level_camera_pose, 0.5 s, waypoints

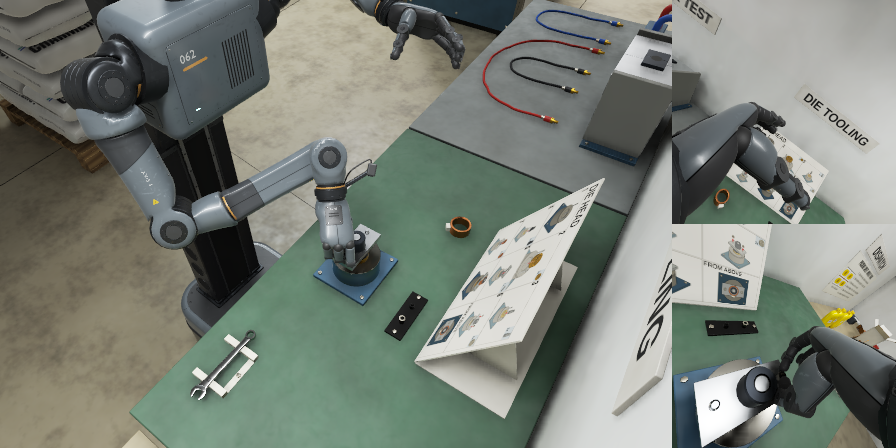R -4 818 615, 2 100 0, 7 0 -100, 1, tips 16 33 108, 25 56 109, 6 45 64, -14 43 57. L 159 474 834, 0 27 -96, -100 3 1, 96, tips 17 13 122, 29 -106 123, 6 -107 125, -18 -107 121. Base. Camera 918, -2 76 65, 100 3 0
R499704404502600500507500400001t500500500i500500500m500500500r500500500 L540618459500527404400503501096t500500500i500500500m500500500r500500500 B500500500

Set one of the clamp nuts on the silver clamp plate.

R499705404502600500507500400010t500494500i500506500m500500501r500499501 L540618458
